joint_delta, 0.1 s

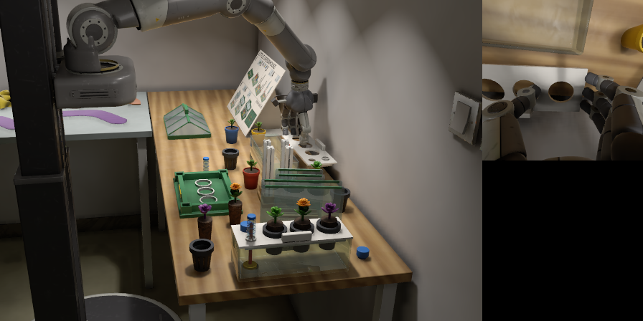R joints -8 73 23 62 -43 55 -72, 728 248 84, 4 4 -100, -3 100 4, 78, tips 0 -53 175, 30 48 178, 0 48 178, -30 48 178. Torso joints 899. Base. Camera 132 -1495 734, 20 90 -38, 98 -21 2

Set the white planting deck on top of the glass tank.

R505446504531505530492485t500532494i500483498m500483498r500483498 B500500500
